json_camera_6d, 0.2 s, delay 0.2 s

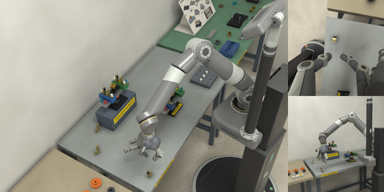R 33 305 1657, 7 71 70, -89 -27 36, 26, tips 0 -25 176, 30 125 157, 0 24 178, -30 124 157. Base. Camera 1494, -6 -72 -69
{"arm": {"position": [0.033, 0.305, 1.657], "rotation": [-0.451, 0.644, -0.618, -0.890, -0.274, 0.364], "gripper": 0.026, "thumb": [0.000, -0.025, 0.176], "index": [0.030, 0.125, 0.157], "middle": [0.000, 0.024, 0.178], "ring": [-0.030, 0.124, 0.157]}, "base": [0.000, 0.000, 0.000]}

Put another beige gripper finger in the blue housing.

{"arm": {"position": [0.022, 0.358, 1.650], "rotation": [-0.560, 0.600, -0.571, -0.826, -0.353, 0.439], "gripper": 0.026, "thumb": [0.000, -0.025, 0.176], "index": [0.030, 0.125, 0.157], "middle": [0.000, 0.024, 0.178], "ring": [-0.030, 0.124, 0.158]}, "base": [0.000, 0.000, 0.000]}
